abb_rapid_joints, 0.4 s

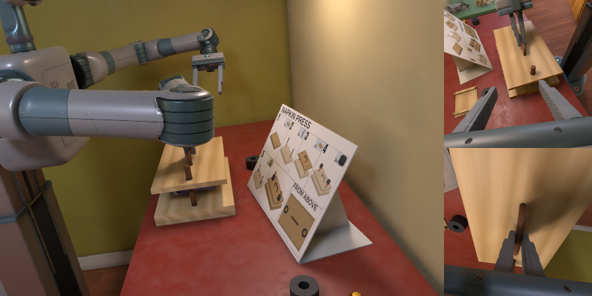R joints 84 19 -93 124 -106 62 17, 430 111 155, -1 47 -88, -100 0 0, 13. L joints 90 75 -85 97 134 -85 -78, 509 373 284, -12 -69 -72, -98 17 0, 85. Torso joints 748. Base. Camera 557 -965 565, -2 93 -36, 99 -3 -14
T_ROB_R: MoveAbsJ [83.9,18.7,-93.3,123.7,-105.8,61.7,17.2], vmax, fine, tool0;
T_ROB_R: g_MoveTo 13.5;
T_ROB_L: MoveAbsJ [89.9,74.9,-85.4,97.2,133.7,-84.8,-78.1], vmax, fine, tool0;
T_ROB_L: g_MoveTo 85.4;
Set_torso [748.0];
Set_base [0.0,0.0,0.0];

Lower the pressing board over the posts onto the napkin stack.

T_ROB_R: MoveAbsJ [82.8,18.8,-94.0,123.5,-107.2,61.4,17.1], vmax, fine, tool0;
T_ROB_R: g_MoveTo 0.0;
T_ROB_L: MoveAbsJ [89.9,75.0,-85.4,97.3,133.6,-84.7,-78.1], vmax, fine, tool0;
Set_base [0.1,-0.1,0.0];
